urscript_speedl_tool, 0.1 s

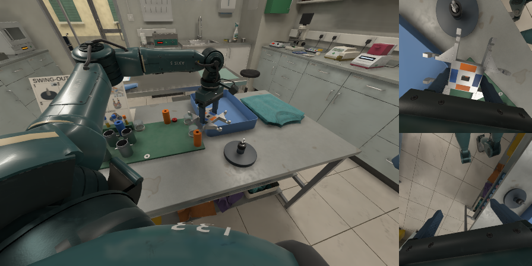R 351 159 86, 0 100 0, -82 0 57, 110. L 38 308 461, 0 100 1, -67 1 -74, 68. Base. Head 35 41. Camera 491, 0 66 76, 100 0 0

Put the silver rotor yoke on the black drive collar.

speedl(in_tool([0.000, 0.000, 0.000, 0.00, 0.00, 0.00]), a=5) # right
rq_move(0) # right
speedl(in_tool([0.180, -0.098, -0.003, 0.00, 0.00, 0.69]), a=5) # left
rq_move(121) # left
set_base([0.000, 0.000, 0.00])
set_head([0.00, 0.00])
